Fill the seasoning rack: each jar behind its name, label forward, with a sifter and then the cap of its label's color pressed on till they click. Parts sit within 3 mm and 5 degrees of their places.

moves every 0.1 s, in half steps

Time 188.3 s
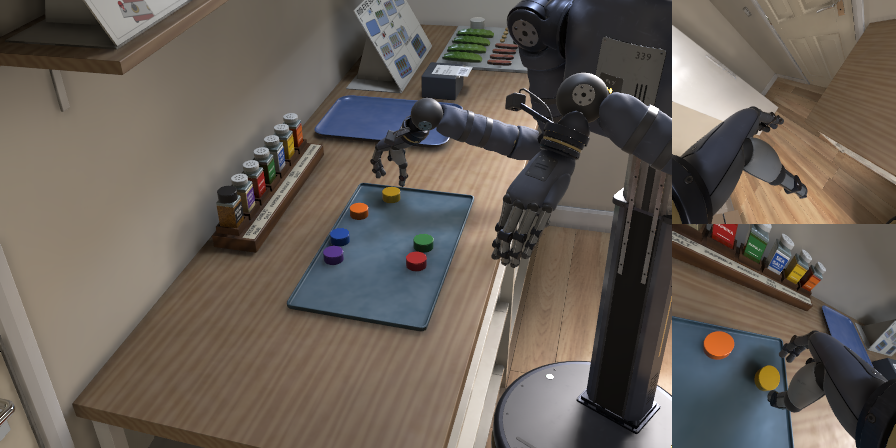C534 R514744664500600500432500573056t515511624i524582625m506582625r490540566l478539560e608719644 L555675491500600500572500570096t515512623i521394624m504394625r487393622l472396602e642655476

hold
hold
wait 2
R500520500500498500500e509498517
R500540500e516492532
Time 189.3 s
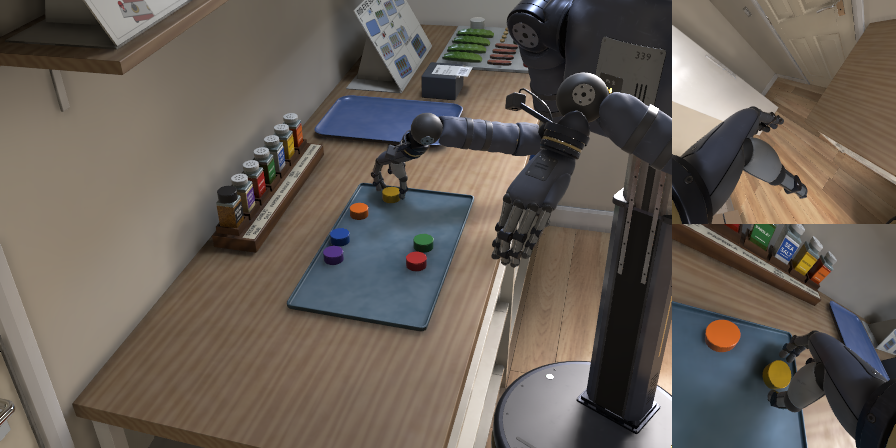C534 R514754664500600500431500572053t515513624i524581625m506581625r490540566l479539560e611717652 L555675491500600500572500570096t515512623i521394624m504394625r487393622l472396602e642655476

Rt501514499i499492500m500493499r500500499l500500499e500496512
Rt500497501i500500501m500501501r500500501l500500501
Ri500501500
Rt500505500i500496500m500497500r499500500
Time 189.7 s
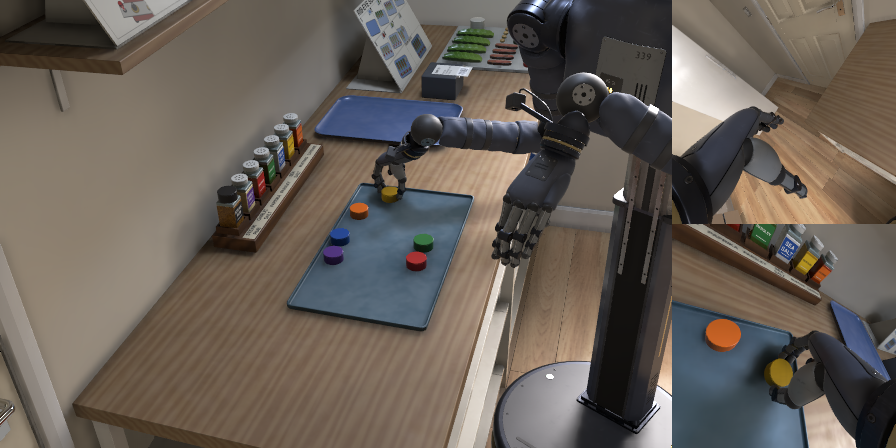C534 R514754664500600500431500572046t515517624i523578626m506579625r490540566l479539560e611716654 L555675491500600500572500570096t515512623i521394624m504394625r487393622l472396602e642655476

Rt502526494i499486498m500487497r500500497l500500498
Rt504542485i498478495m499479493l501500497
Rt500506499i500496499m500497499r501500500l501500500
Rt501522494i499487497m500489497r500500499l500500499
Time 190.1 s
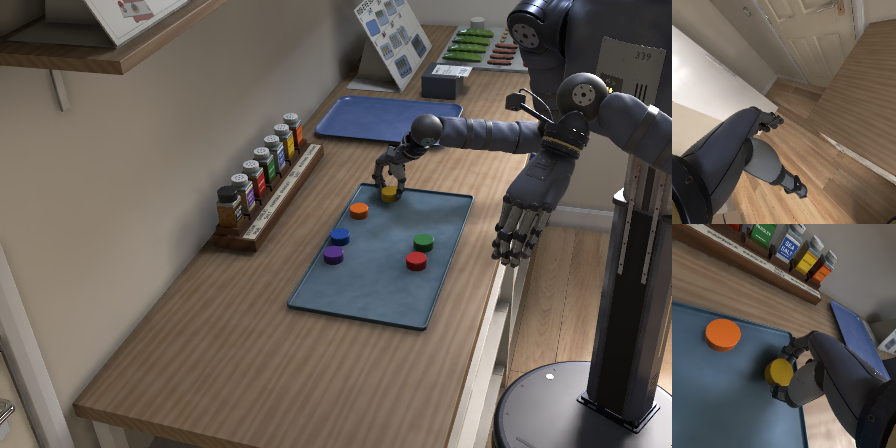C534 R514754664500600500431500572038t516523624i524575625m505575625r490540564l479539558e611716654 L555675491500600500572500570096t515512623i521394624m504394625r487393622l472396602e642655476

Rt504538485i498478494m500481494r500500497l500500498
Rt505545480i497476493m500478492r500500497
R500490500t506546479i497475493m500477492r500500497l501501498e498498511
R500480500r500500497l501501498e496496523
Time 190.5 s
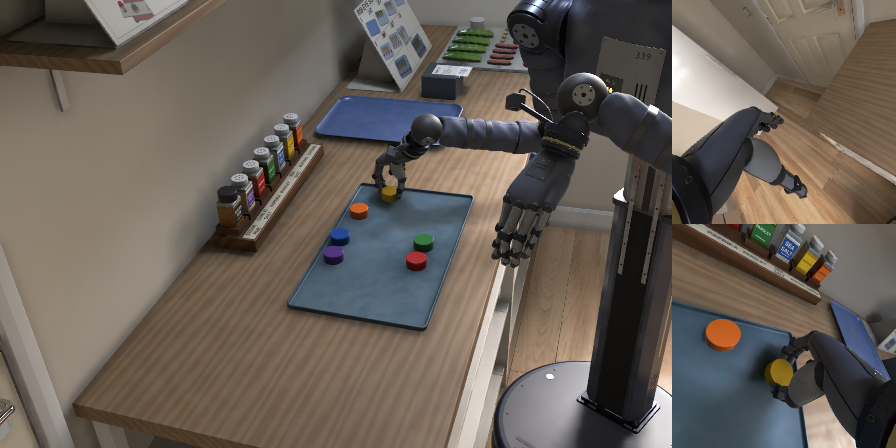C534 R514754664500600500431500572036t515523624i524574625m506574625r490540562l479539556e611716655 L555675491500600500572500570096t515512623i521394624m504394625r487393622l472396602e642655476

R500468500m499477492l501501498e493492536
R500462500r500500497l500500498e489488547
R500462500e487484549
R500468500r500501498l500500498e486484545
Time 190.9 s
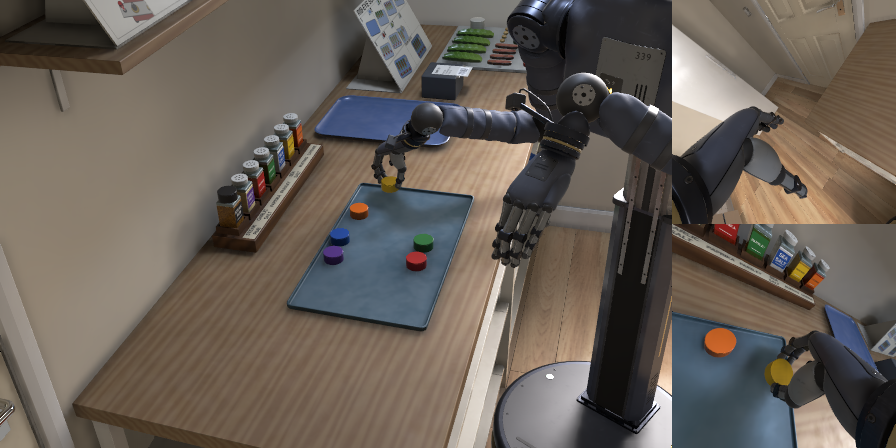C534 R514746664500600500431500572036t515523624i525574625m506574625r491540558l479540553e609714664 L555675491500600500572500570096t515512623i521394624m504394625r487393622l472396602e642655476

R500482500e491490528
Re496496511
Rr499501499l500501499
hold
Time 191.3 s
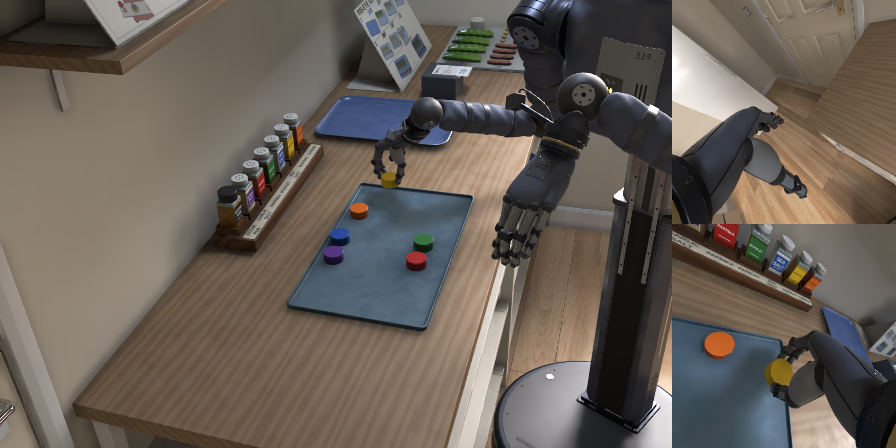C534 R514744664500600500431500572036t515523624i525574625m505574625r490541557l479541552e607712667 L555675491500600500572500570096t515512623i521394624m504394625r487393622l472396602e642655476

R498498500
R484492499i496474492r500501499l500501499e478498514
R465484498e455500519
R445474500500504500500e432506509
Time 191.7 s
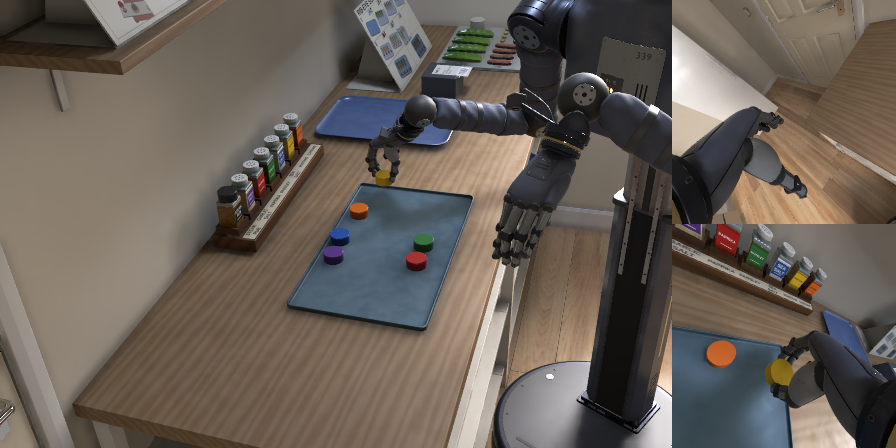C534 R509741664500600500431500573036t515523624i523574625m505574625r490542556l478542551e603712670 L556675491500600500572500570096t515512623i521394624m504394625r487393622l472396602e642655476

R429466503500506500500
R414460508500506500500
R405454514500508500500
R402452523500508500500
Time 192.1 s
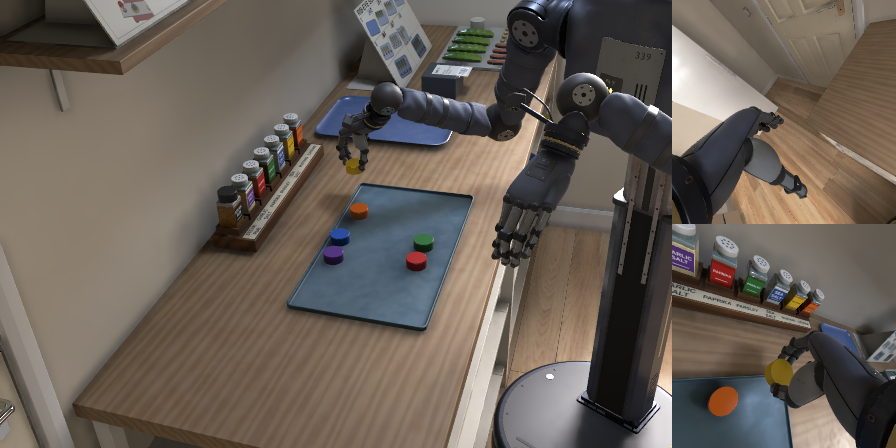C534 R492734666500600500435500576036t515523624i523574625m505574625r490542556l478542551e581713669 L555675491500600500572500570096t515512623i521394624m504394625r487393622l472396602e642655476

R406452530500508500500
R409452537500508500500e404468508
R413450545500508502500e411460513
R417452556500508502500e421456513
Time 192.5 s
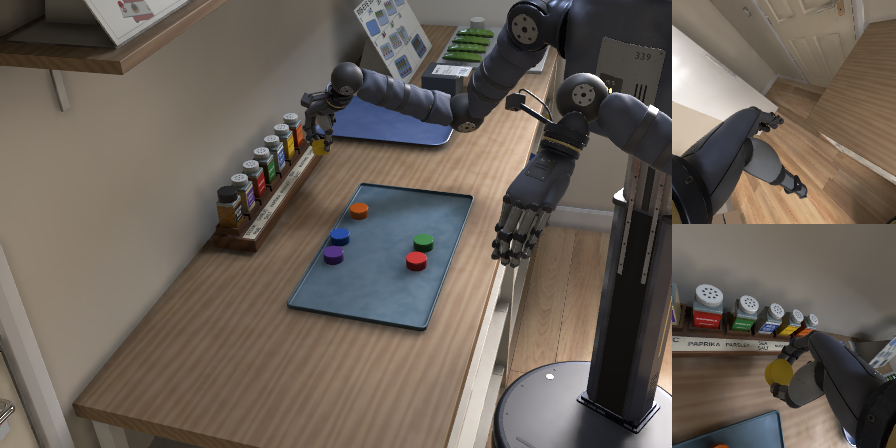C534 R470722675501600500440501580036t515523624i523574625m505574625r490542556l478542551e560706670 L555675491500600500572500570096t515512623i521394624m504394625r487393622l472396602e642655476

R422456564500508502500
R426466573500508502500
R432478580500508502500
R440494583502506502500
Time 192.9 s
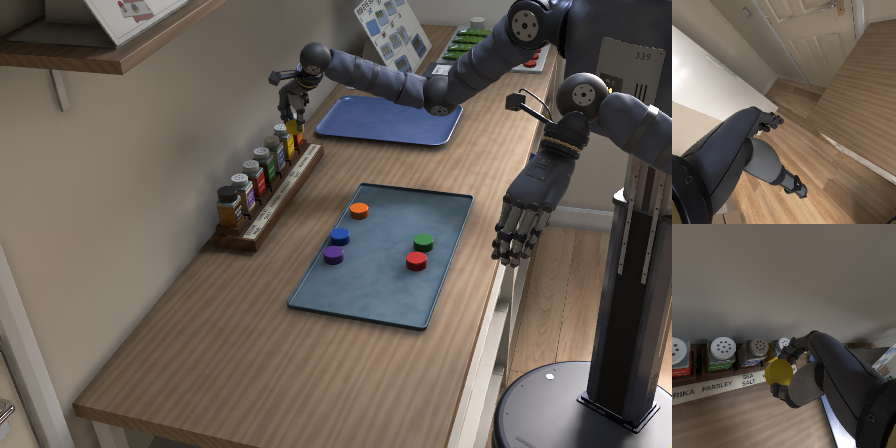C534 R454716692500600499445501584036t515523624i523574625m505574625r490542556l478542551e545696672 L555675491500600500572500570096t515512623i521394624m504394625r487393622l472396602e642655476

R448506581502504502500
R461510573
R472510558
R483510540
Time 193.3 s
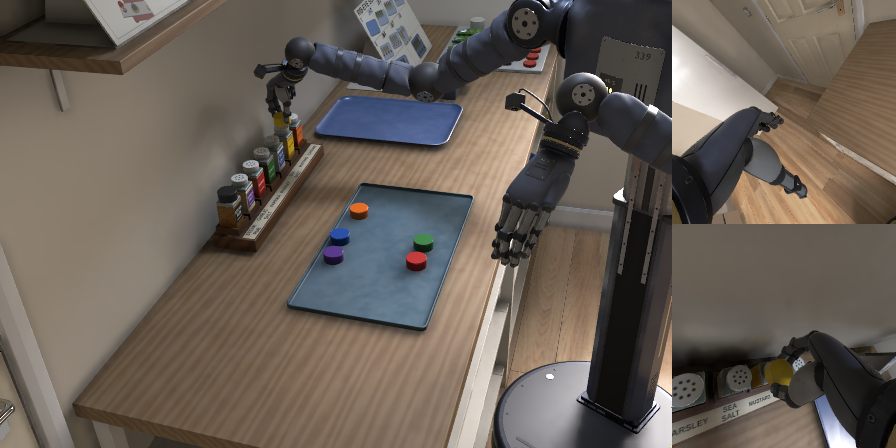C534 R446718706500600499446501584036t515523624i523574625m505574625r490542556l478542551e538688675 L555675491500600500572500570096t515512623i521394624m504394625r487393622l472396602e642655476

R491508526
R496504513
hold
hold
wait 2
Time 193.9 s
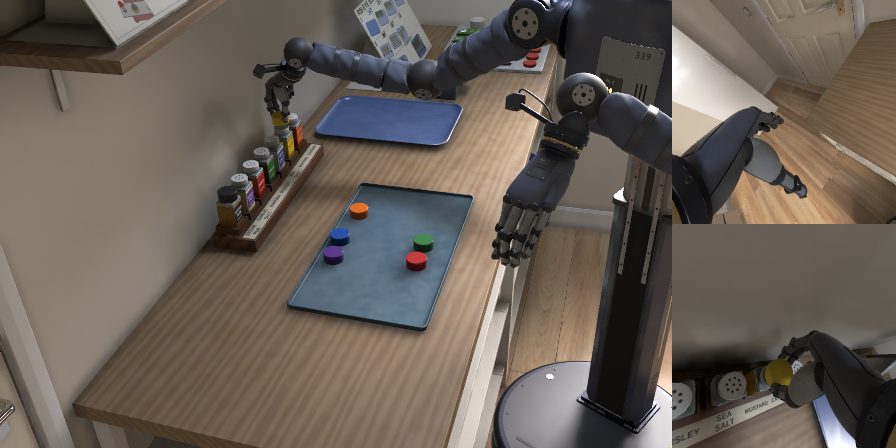C534 R445718709500600500446500584036t515523624i523574625m505574625r490542556l478542551e537686675 L555675491500600500572500570096t515512623i521394624m504394625r487393622l472396602e642655476

R500508500
R500516500
R500518500
R500516500
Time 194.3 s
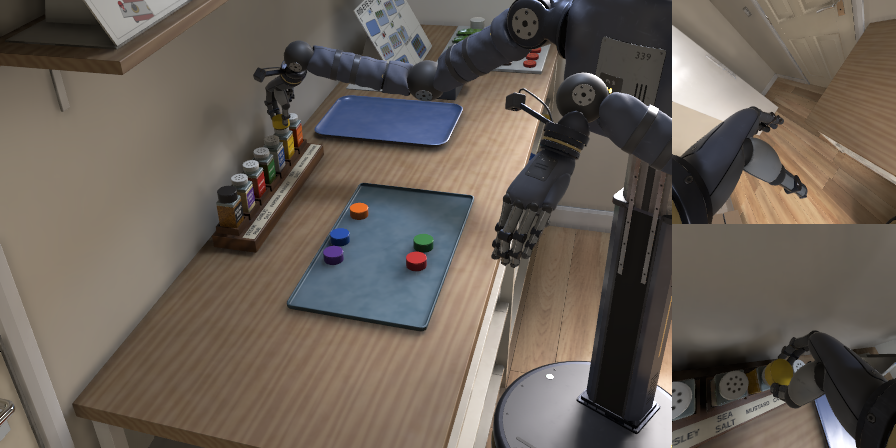C534 R445721709500600500446500584036t515523624i523574625m505574625r490542556l478542551e537687675 L555675491500600500572500570096t515512623i521394624m504394625r487393622l472396602e642655476

R500520500
R500524500
R500528500
R500530500
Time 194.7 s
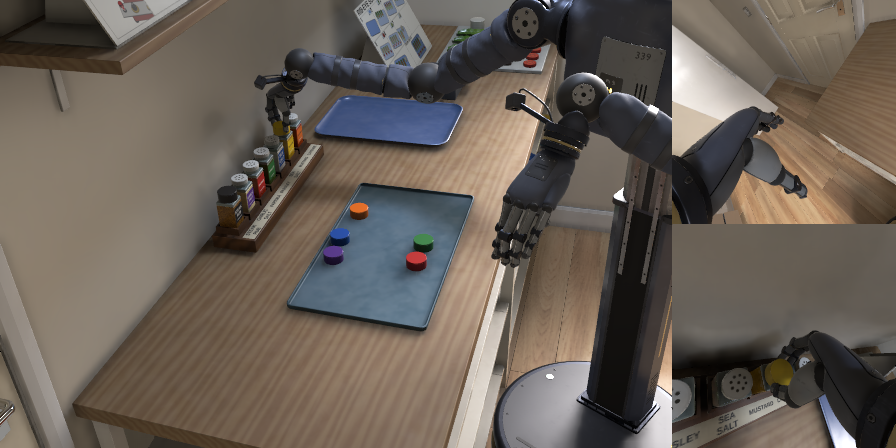C534 R445726709500600500446500584036t515523624i523574625m505574625r490542556l478542551e538688674 L555675491500600500572500570096t515512623i521394624m504394625r487393622l472396602e642655476

R500524500
R502528500
hold
hold
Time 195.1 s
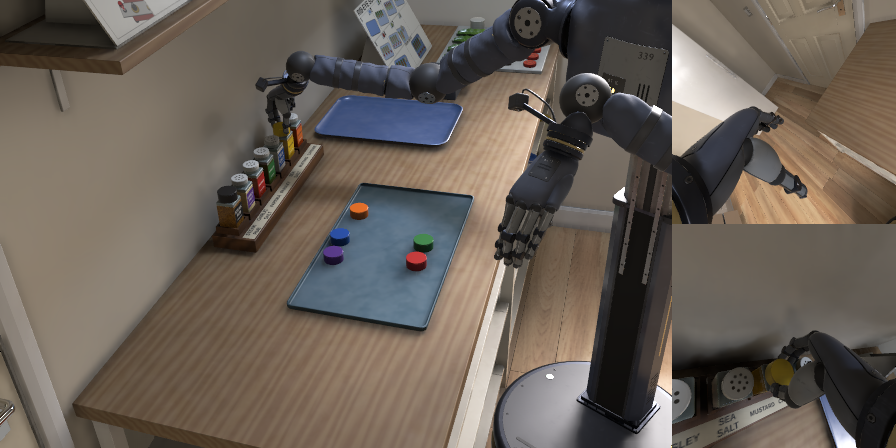C534 R445726709498600501446498584036t515523624i523574625m505574625r490542556l478542551e537688674 L556675491500600500572500570096t515512623i521394624m504394625r487393622l472396602e642655476

R500532500
R502536500
R500536500i498475493r500501500
hold
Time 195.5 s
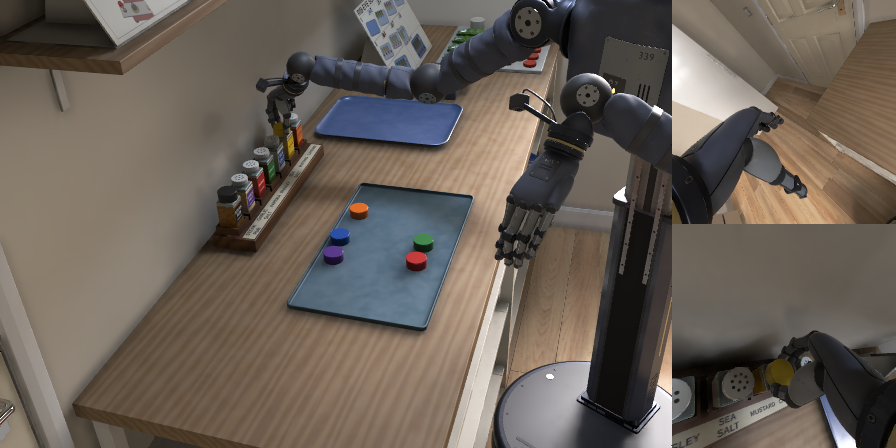C534 R445727709498600501446498584036t515523624i523574625m505574625r490543556l478542551e537688673 L556675491500600500572500570096t515512623i521394624m504394625r487393622l472396602e642655476

hold
R500518500t504535487i498481496m500483495e503500506
R500502500t501513497i499494499m500494499
R500500500t500499500i499500500m500501500
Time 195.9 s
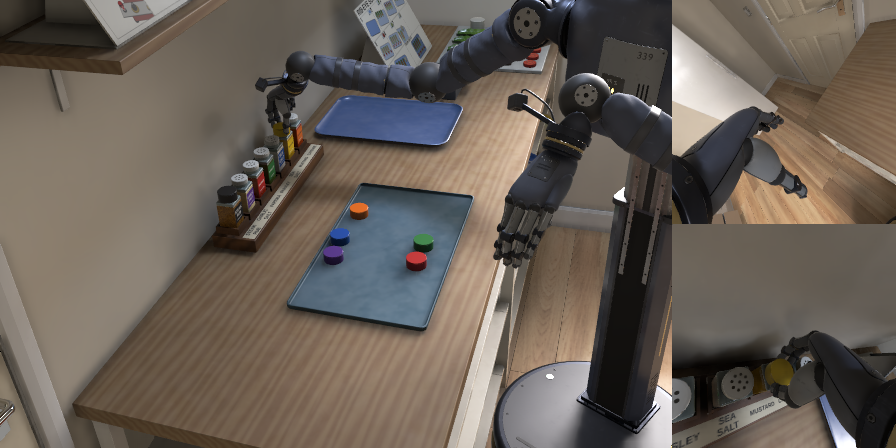C534 R445727709499600501446499584037t515523624i524574625m505574625r490543556l478542551e538688674 L556675491500600500572500570096t515512623i521394624m504394625r487393622l472396602e642655476

R500500500t500498500i500502500m500502500
Rt500498500i500503500m500503500
R502496498t500497500i500504500m500504500
R502480500t500490500i500509500m501509500r500498503l500498504
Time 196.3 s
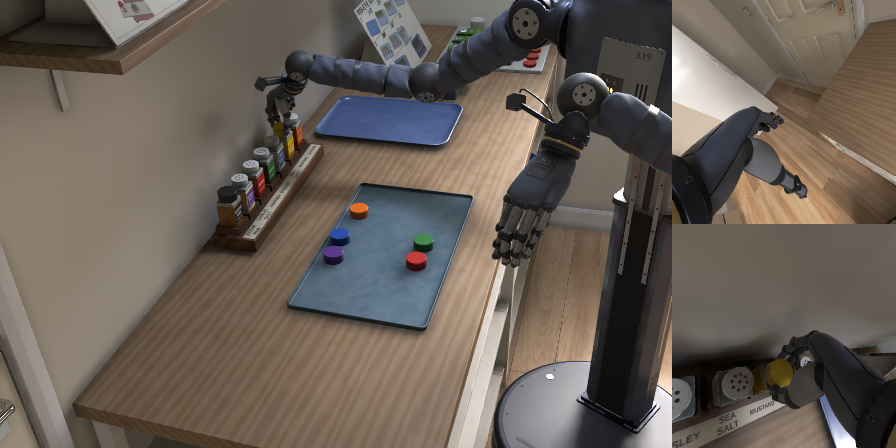C534 R445726709500600500446500584044t515519624i524578625m505578625r490543556l478542551e538688674 L555675491500600500572500570096t515512623i521394624m504394625r487393622l472396602e642655476

R504466497t500492500r500499503l500499503
R518462476t500495500i500504500m501504500r500498506l501498506
R538466452500496498500t500498500i500499500m501499500l500499503
R554476433l500500503
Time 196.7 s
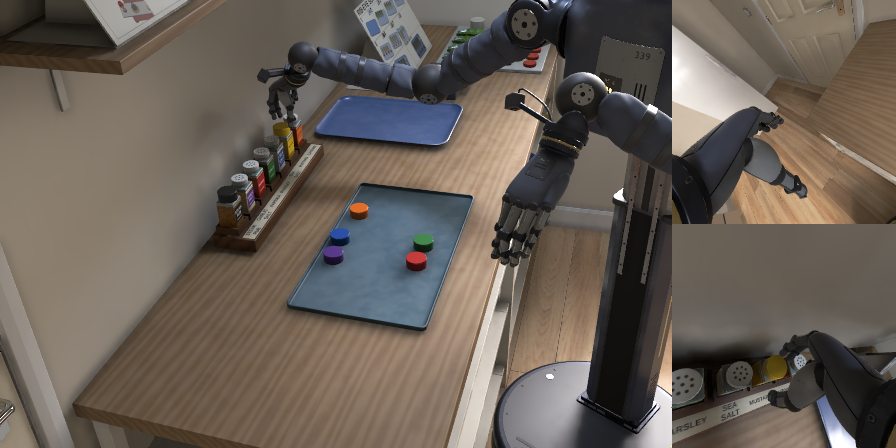C534 R449719704500600500445500584058t515512624i524584626m506584625r490541562l478540556e541690675 L555675491500600500572500570096t515512623i521394624m504394625r487393622l472396602e642655476

R562484421500496500500i500498500m500498500r500500502l500500502
R566500418500494500500r500500502e551546490
R564516419500494498500r500500502e551544488
R562532421498494498500r500500502l501500501e552544482
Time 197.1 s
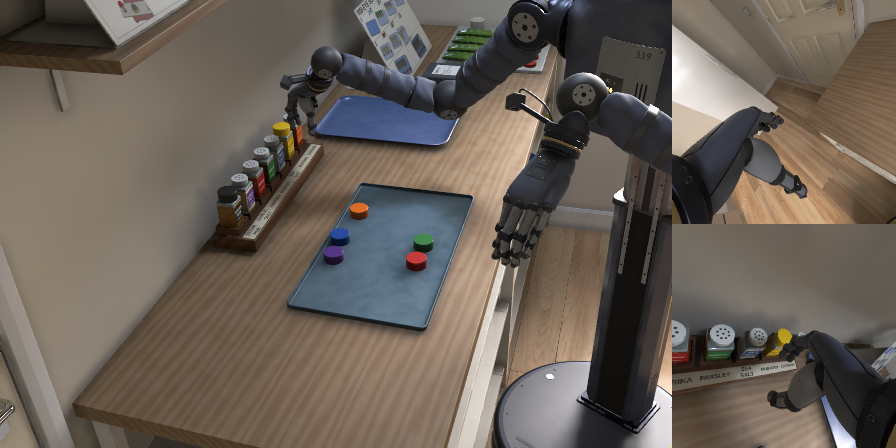C534 R462718686499600501442499582057t515511624i524582626m506583625r490541564l478540558e552700673 L555675491500600500572500570096t515512623i521394624m504394625r487393622l472396602e642655476

R560542421498494498500e553544480
R560546421l500500501e555540477
R561548423500496498500r500499501
R559550426500494498500
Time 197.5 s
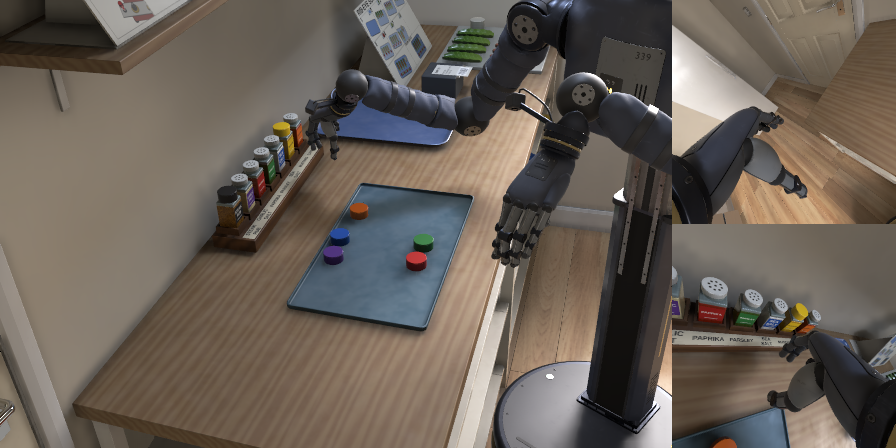C534 R475728669500600500439499580057t515511624i524582626m506583625r490541565l478540559e564709668 L555675491500600500572500570096t515512623i521394624m504394625r487393622l472396602e642655476

R558552428500494498500
R554550431
R549548436498498500500
R541542447e540514484
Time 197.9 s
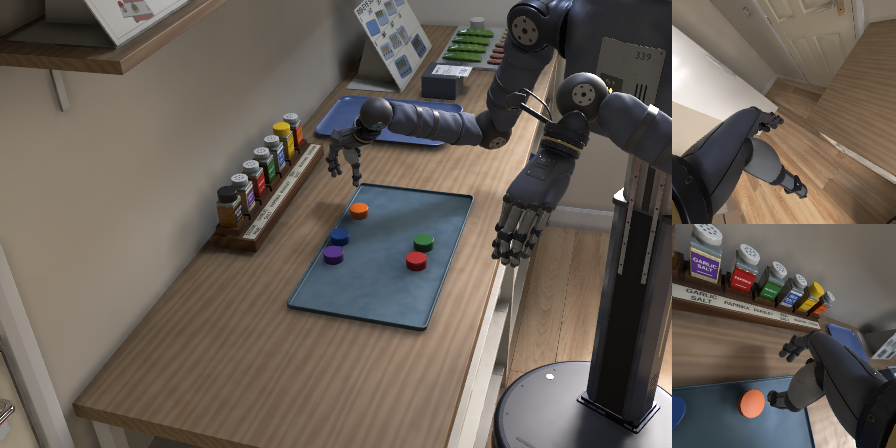C534 R487739654500600500437500578057t515511624i524582626m506583625r490540566l478540559e576715662 L555675491500600500572500570096t515512623i521394624m504394625r487393622l472396602e642655476

R533534457
R523522471
R515514481
R506508491
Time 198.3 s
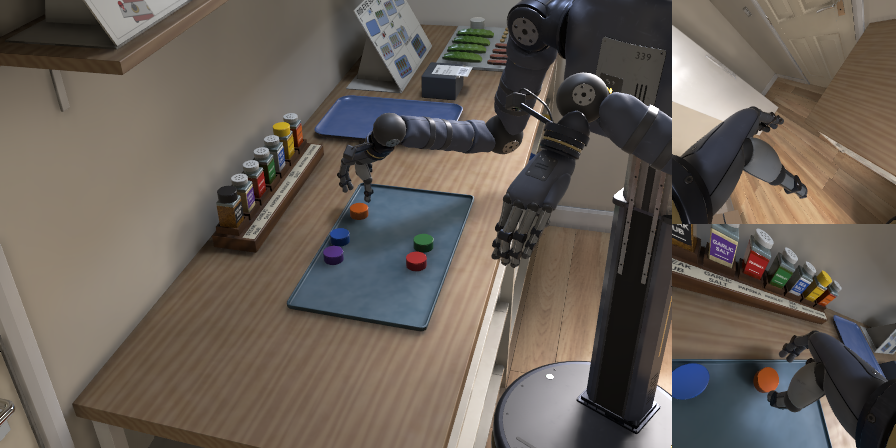C534 R493744647500600500437500578057t515511624i524582626m506583625r490540566l478540559e581717660 L555675491500600500572500570096t515512623i521394624m504394625r487393622l472396602e642655476

hold
hold
hold
R500520500
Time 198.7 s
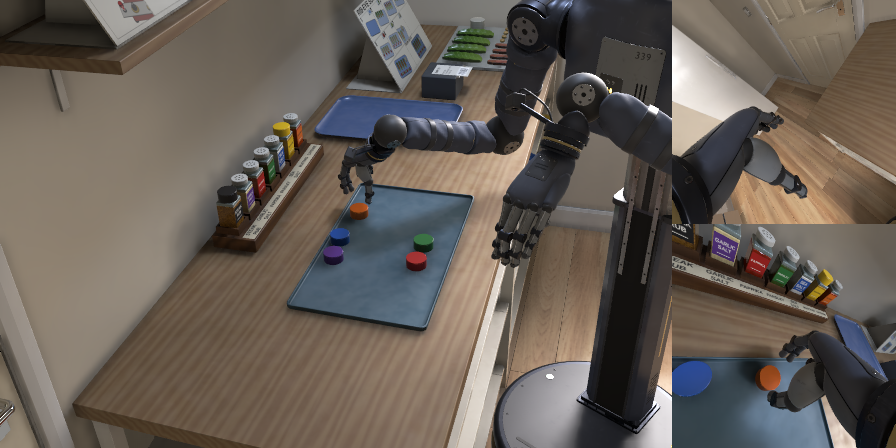C534 R493745647500600500437500578057t515511624i524582626m506583625r490540566l478540559e581717659 L555675491500600500572500570096t515512623i521394624m504394625r487393622l472396602e642655476

R500538500
R502544500
R500536502t500503500i500497500m500497500
R500524502t501512499i500495499m500495499r500501499
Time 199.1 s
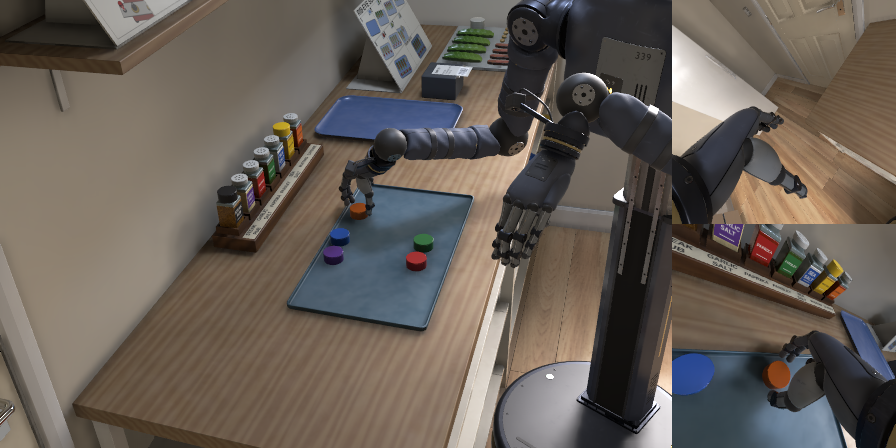C534 R493753647500600500437500578054t515512624i524581625m506581625r490540566l478540559e583718658 L555675491500600500572500570096t515512623i521394624m504394625r487393622l472396602e642655476

R500512500t500503500i500497500m500497500r500501500
Rt501514498i499493499m500493499r500500499l501500499
R500502500t500496501i500501501m500501501r500500501l501500501
Rt500501500i500497500m500497500
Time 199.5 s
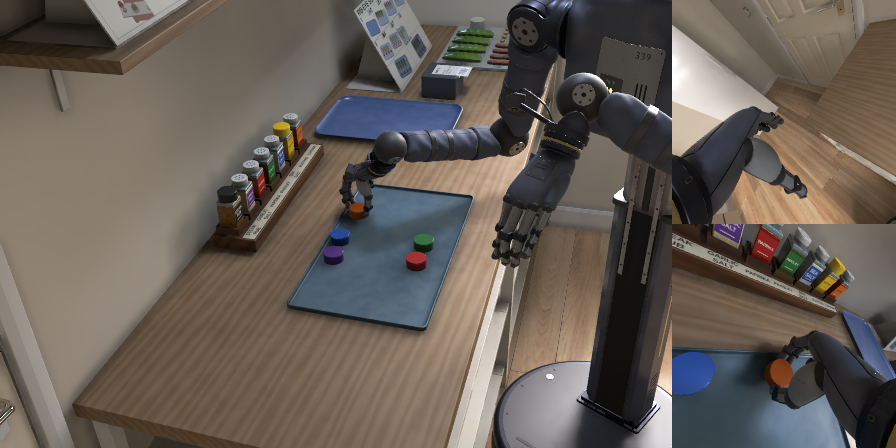C534 R493754647500600500437500578043t515519624i523577625m506577625r490540566l479539559e583718658 L555675491500600500572500570096t515512623i521394624m504394625r487393622l472396602e642655476

Rt500505500i500497500m500497500
Rt502526494i499487498m500488497r500500497l500500498
Rt504541485i498479495m500481494
R500498500t504543481i498476493m499478492l500500497
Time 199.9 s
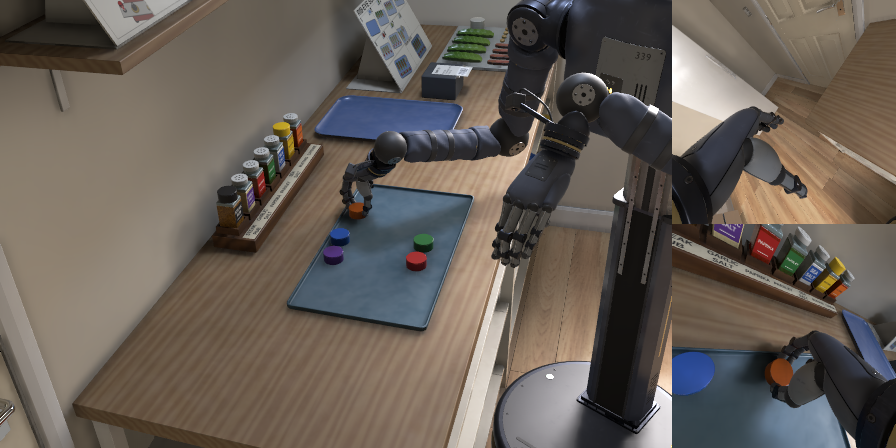C534 R493754647500600500437500578037t516523624i524575625m506575625r490540564l479540558e583718658 L555675491500600500572500570096t515512623i521394624m504394625r487393622l472396602e642655476

R500488500t504543481i497474493m499476491r500500497l501500497
R500478500
R500468500r500500497l501500498
R502462500t505543480r500500497l500500498e488496510
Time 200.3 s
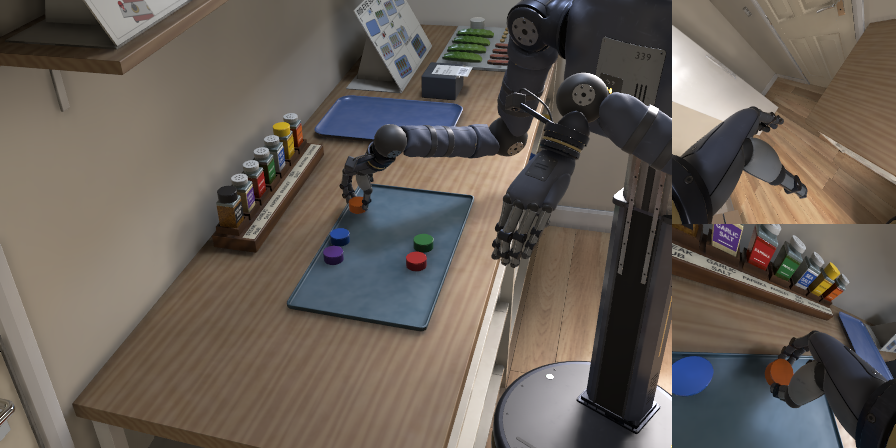C534 R493749647500600499437500578036t515523624i523574625m505574625r491540561l479540555e583718658 L555675491500600500572500570096t515512623i521394624m504394625r487393622l472396602e642655476

R500462500e486494511
R500470500r499500497l500500498e489496504
R500482500e494498499
hold
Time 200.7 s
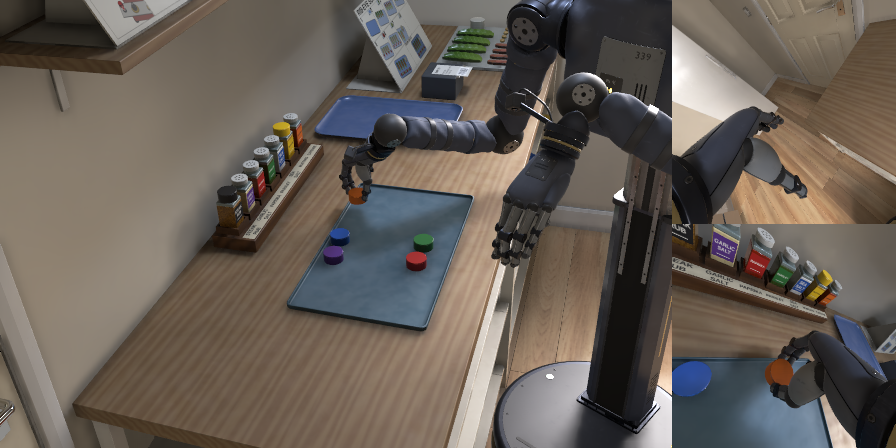C534 R493744647500600500437500578036t516523624i523574625m505574625r490540558l479540553e581717660 L555675491500600500572500570096t515512623i521394624m504394625r487393622l472396602e642655476

Rr500501499l500501499
hold
R498498502
R492490514t504543480r500501499l500501499
R485480529
R474468546
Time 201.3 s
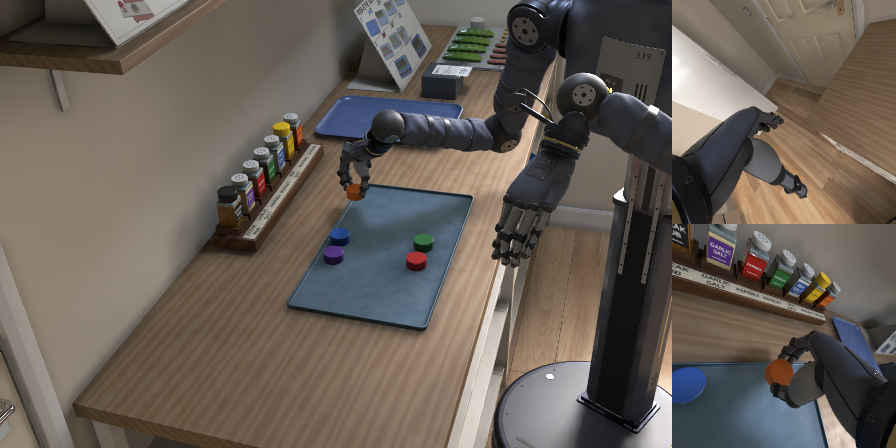C534 R491742650500600500437500578036t515523624i523574625m505574625r490541557l478541551e579716661 L555675491500600500572500570096t515512623i521394624m504394625r487393622l472396602e642655476

R468460559500502500500r500502499
R461450573502506500500
R456446582502506500500
R451448587500506500500e452470536
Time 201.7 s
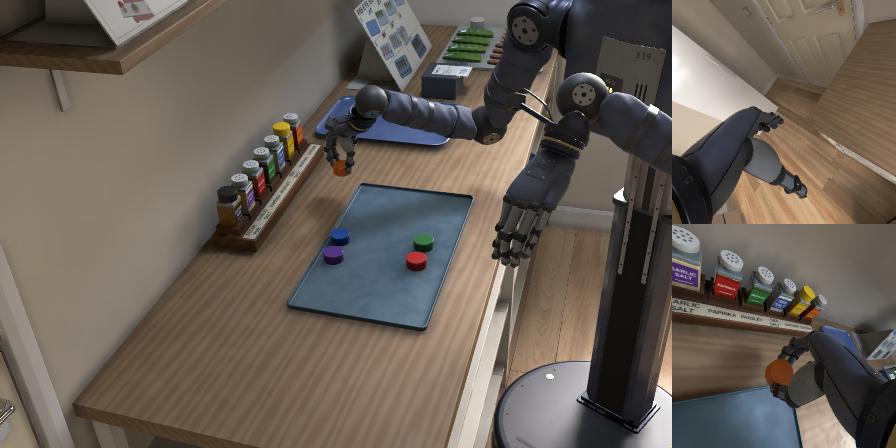C534 R483731665500600500439500579036t515523624i523574625m505574625r490543556l478542551e571712666 L555675491500600500572500570096t515512623i521394624m504394625r487393622l472396602e642655476

R452452589500506500500e452466538
R450454591500506500500
R450458591500506500500
R450460591500506502500
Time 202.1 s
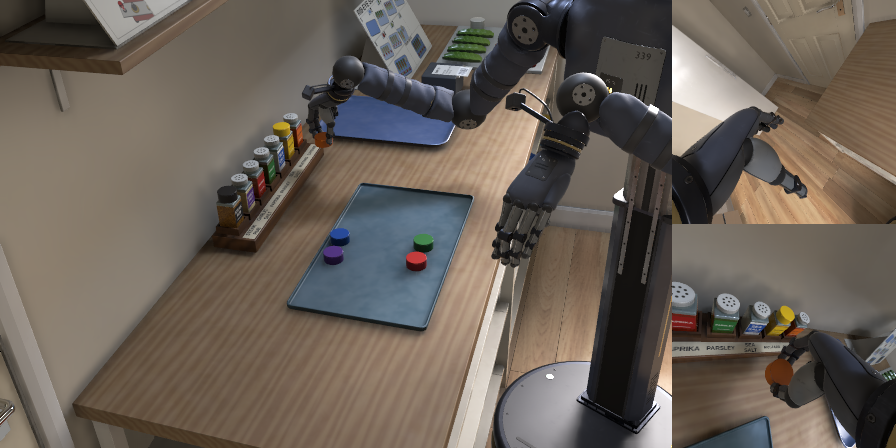C534 R472722685501600499443501582036t515523624i523574625m505574625r490543556l478542551e560705673 L555675491500600500572500570096t515512623i521394624m504394625r487393622l472396602e642655476

R450462591502506502500
R449470595502506500500
R449480595e455448529
R450494591502504502500e460450526
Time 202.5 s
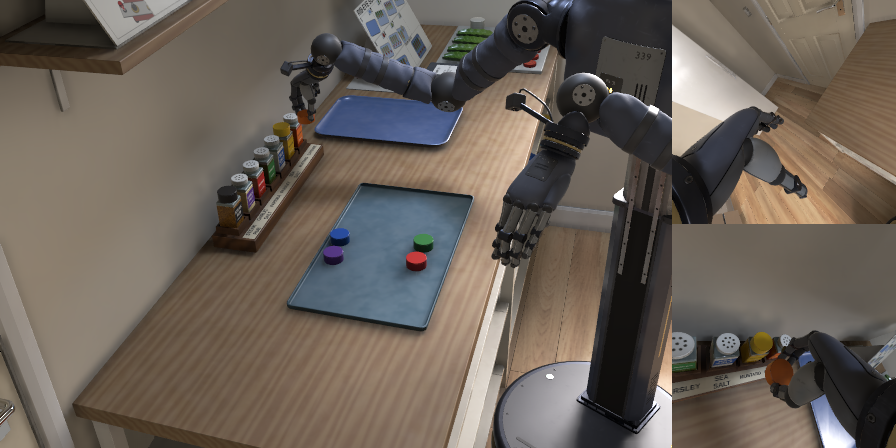C534 R461715705501600499446501584036t515523624i523574625m505574625r490543556l478542551e549694679 L555675491500600500572500570096t515512623i521394624m504394625r487393622l472396602e642655476

R453504586
R461512573500502502500
R470514557
R478512537
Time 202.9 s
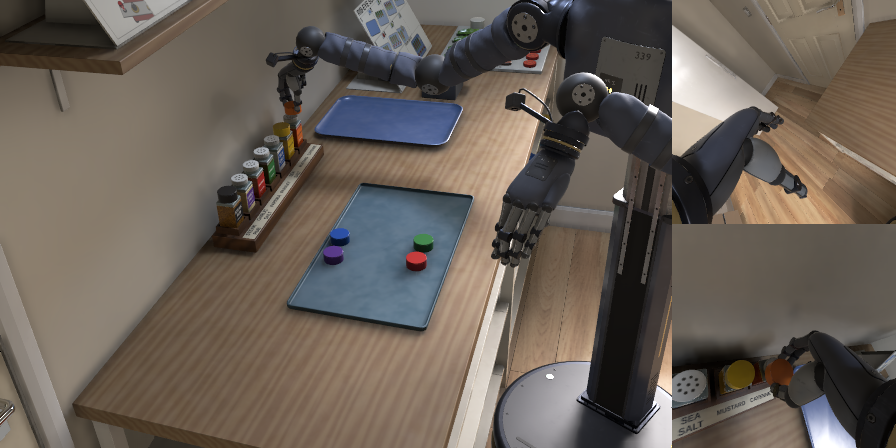C534 R452717721501600499447501585036t515523624i523574625m505574625r490543556l478542551e542685682 L555675491500600500572500570096t515512623i521394624m504394625r487393622l472396602e642655476

R488510523
R496508511t503543480i498475492
R499502504
R500500500
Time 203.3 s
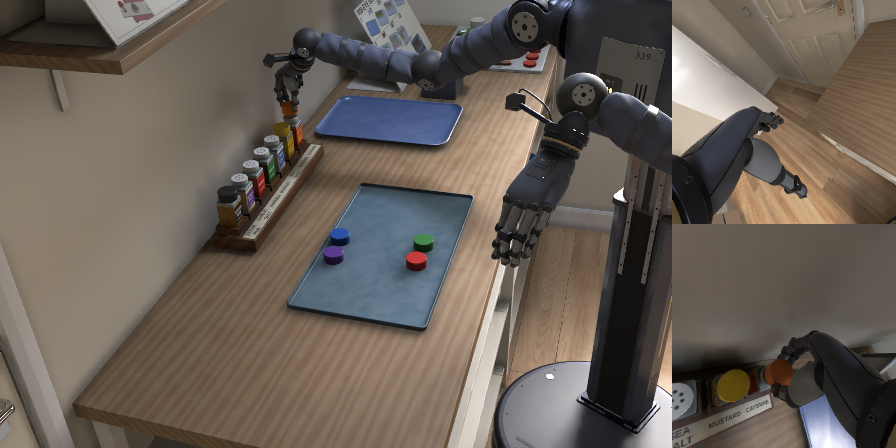C534 R450718725500600499447501585036t514523624i524574625m505574625r490543556l478542551e540683682 L555675491500600500572500570096t515512623i521394624m504394625r487393622l472396602e642655476

hold
hold
hold
R500508500
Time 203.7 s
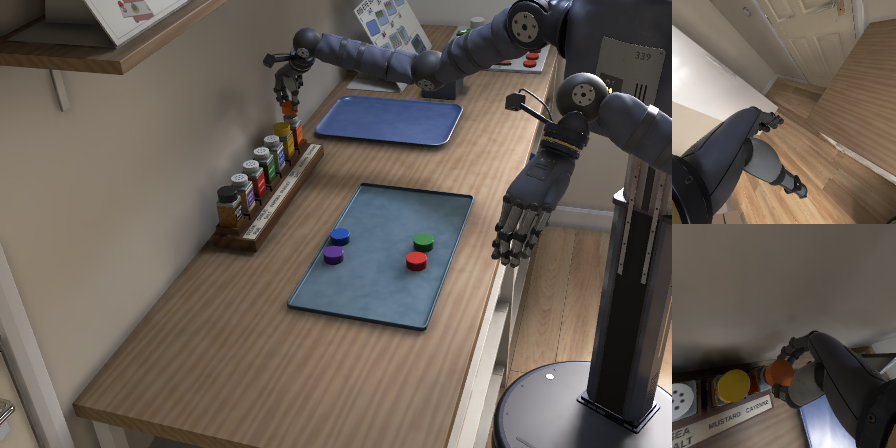C534 R450718725500600500447500585036t513523624i524573625m505574625r490543556l478542551e540683682 L555675491500600500572500570096t515512623i521394624m504394625r487393622l472396602e642655476

R498516498
R498518498
R498516498
R500520500t507544481m501477492
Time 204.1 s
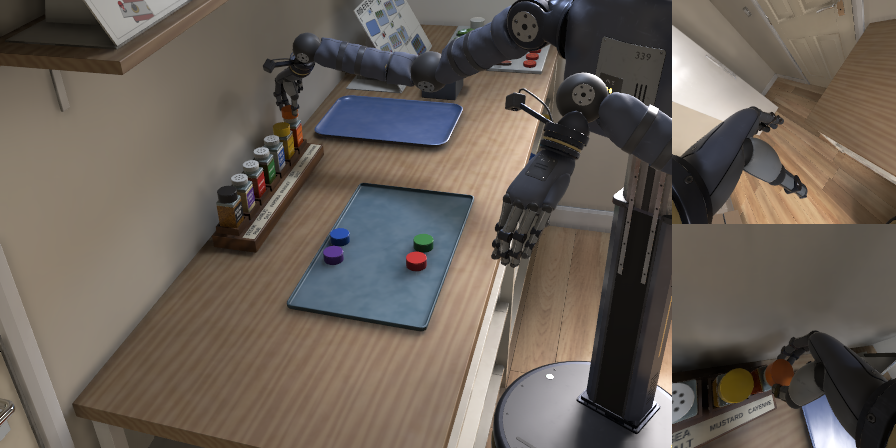C534 R450722724500600500447500585036t513523624i524573625m505574625r490543556l478542551e540684681 L555675491500600500572500570096t515512623i521394624m504394625r487393622l472396602e642655476

R502524500
R502530500
R500532500
R500528498
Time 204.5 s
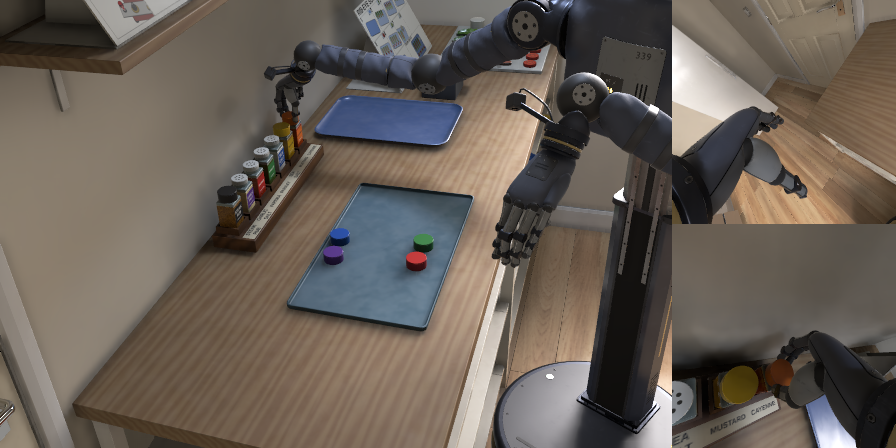C534 R450726725499600500447500585036t513523624i525573625m507574625r490543556l478542551e540685680 L556675491500600500572500570096t515512623i521394624m504394625r487393622l472396602e642655476

R502534498t508544480
R500534500
Ri497477494
hold
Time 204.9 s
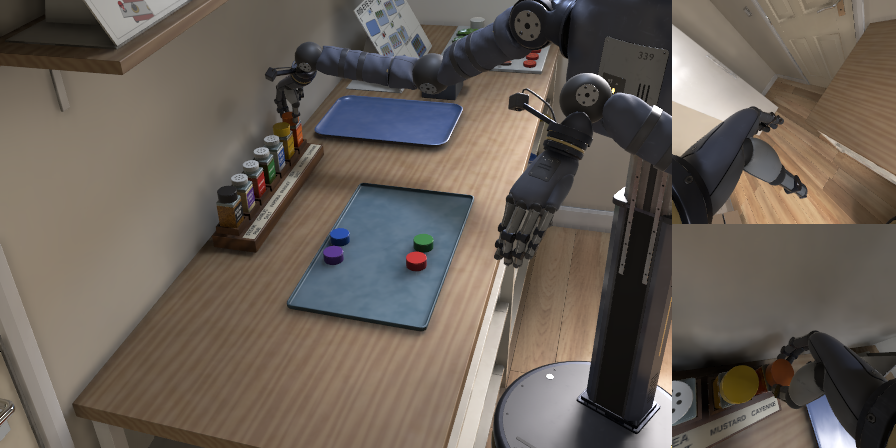C534 R450727725499600501447499585036t513523624i525573625m507574625r490543556l478542551e540685680 L556675491500600500572500570096t515512623i521394624m504394625r487393622l472396602e642655476

hold
R500516500t503524493i498488497m499488496
R500502500t500499500i499500500m500499500
R500500500t500498500i499501500m500501500
R500500498t500498500i500502500m500502500
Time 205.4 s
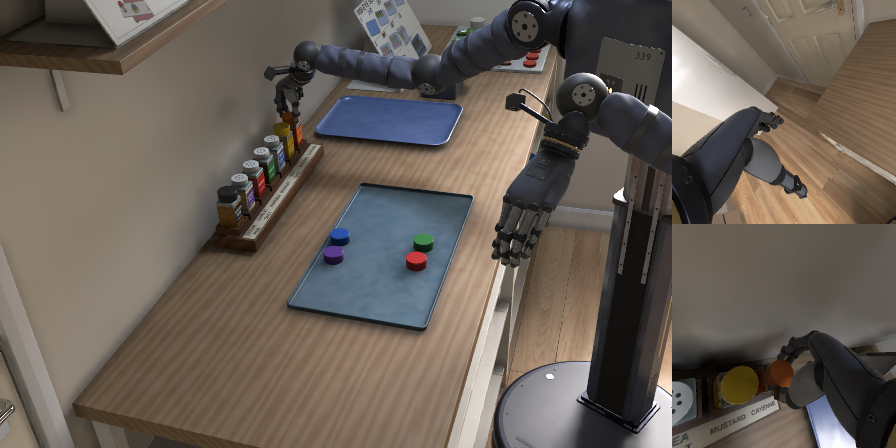C534 R449727725500600500447500585040t512520624i525574625m507575625r490543556l478542551e540685680 L555675491500600500572500570096t515512623i521394624m504394625r487393622l472396602e642655476

R502498498t500498500i500504500m500504500
R502494498t501491500i500508500m500508500r500499502l500499501
R502478498t502491500i499509500m500509500r500497503l500499504
R501464494t502494500i499505500m500505500r500498506l500499503
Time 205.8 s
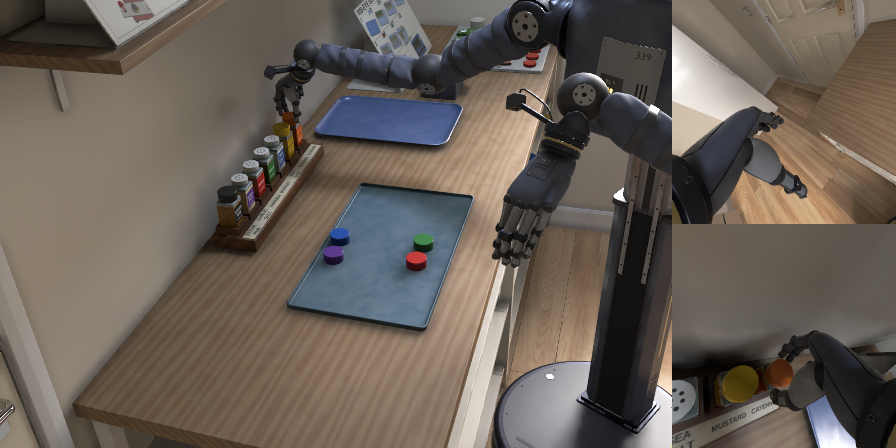C534 R450725724500600500447500585054t513513624i525582625m507583625r490542557l478541552e540685680 L555675491500600500572500570096t515512623i521394624m504394625r487393622l472396602e642655476

R509462470500496500500t502499500i499500500m500499500r500499504l501499505
R521468439500494500500t501500500l500500503
R528474413500492500500i500499500r500500502l500500503e533538494
R532478398500492500500l500500502e531538490
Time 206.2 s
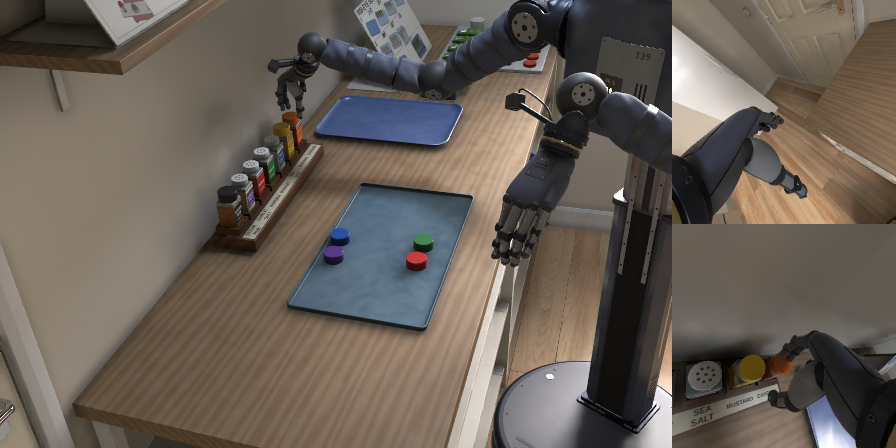C534 R452718715500600500445500583056t515512624i524582625m507583625r490541562l478540557e545690680 L555675491500600500572500570096t515512623i521394624m504394625r487393622l472396602e642655476

R533488392500490498500r500500502
R533496392500490498500r500500502
R531506394500490498500r500500502l501500501
R531518394498492498500r500500502
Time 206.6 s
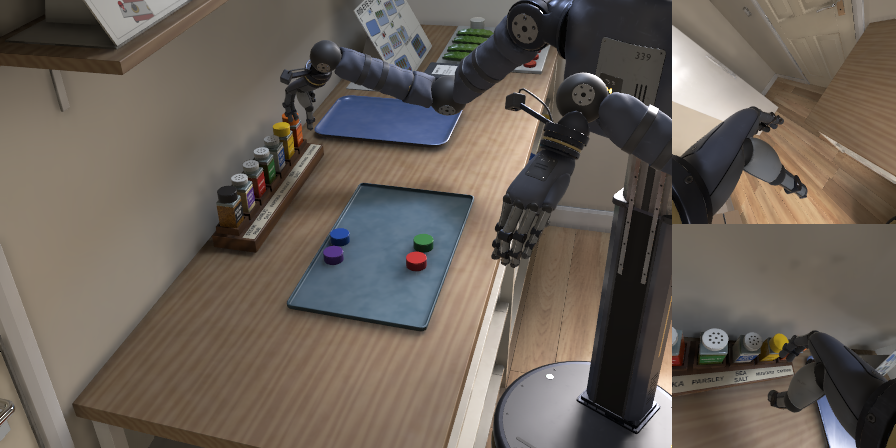C534 R460716690500600501438499579056t515512624i524582625m507582625r490541564l478540559e551698675 L555675491500600500572500570096t515512623i521394624m504394625r487393622l472396602e642655476

R533528394498492498500l500499501e523532473
R531534394500490500500l500499501
R531536396500490500500
R531538396498490498500
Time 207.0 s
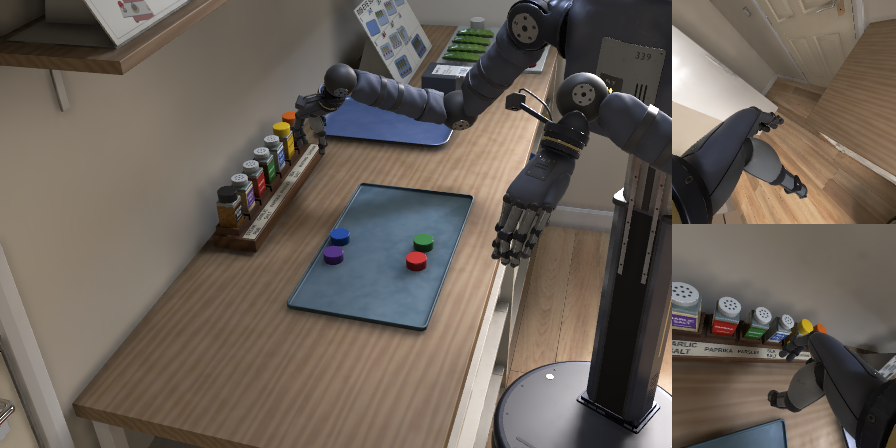C534 R467723667499600501433499575056t515512624i524582625m507582625r490540566l479539560e556705669 L555675491500600500572500570096t515512623i521394624m504394625r487393622l472396602e642655476

R529538397498490498500
R530538399500490498500e516522466
R530542401500490500500e516522466
R528544403498492500500e517522462
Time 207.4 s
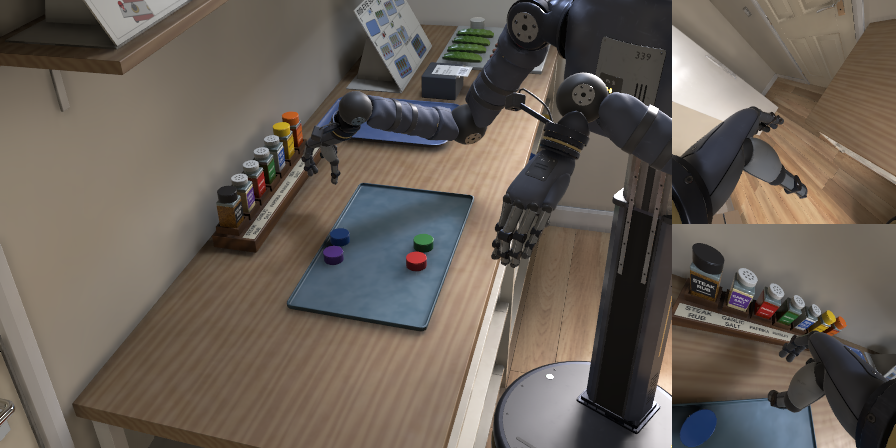C534 R474732645500600501428499569056t515512624i524582625m507582625r490540566l479539560e560711661 L555675491500600500572500570096t515512623i521394624m504394625r487393622l472396602e642655476

R527546407498494500500e517520460
R525544416500494500500
R522540431
R518530444
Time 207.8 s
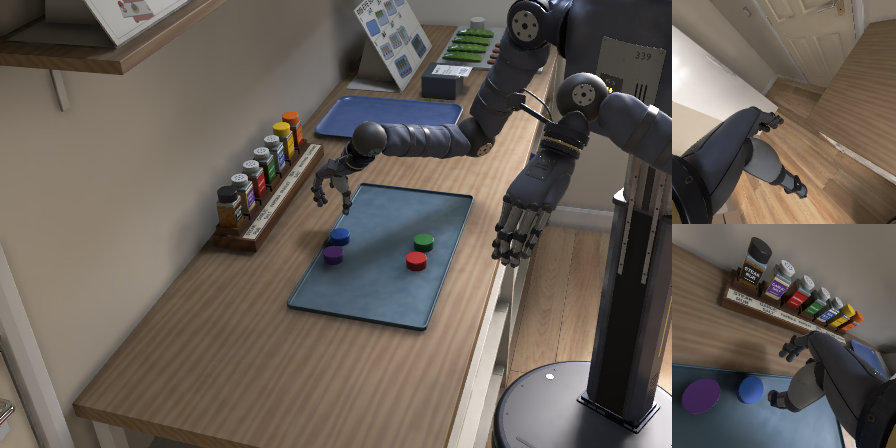C534 R479741626500600501425499567056t515512624i524582625m507582625r490540566l479539560e563715653 L555675491500600500572500570096t515512623i521394624m504394625r487393622l472396602e642655476

R513522461
R508514476
R504506489
hold
